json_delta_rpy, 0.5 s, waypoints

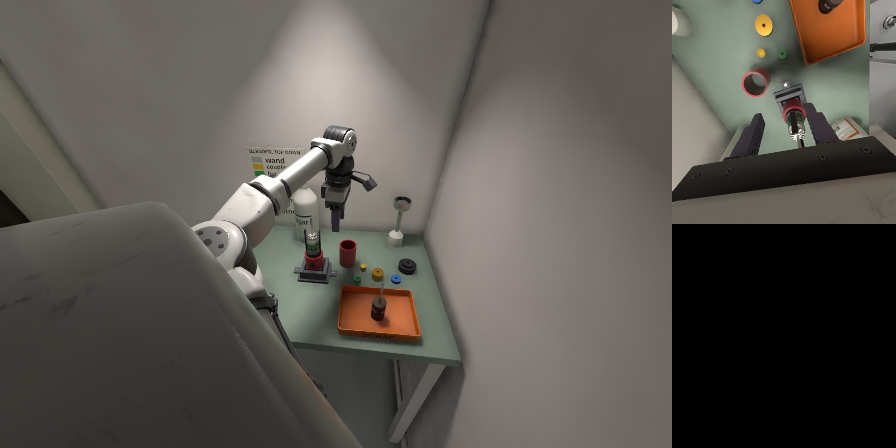R 608 445 1115, -1 0 -100, -84 -55 0, 57. Base. Head 46 35. Camera 231 63 1480, 57 59 -57, 72 -69 0

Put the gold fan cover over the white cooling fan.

{"arm": {"position": {"x": 84.4, "y": -100.9, "z": -161.2}, "rotation": {"roll": -0.1, "pitch": 0.4, "yaw": -16.4}}}
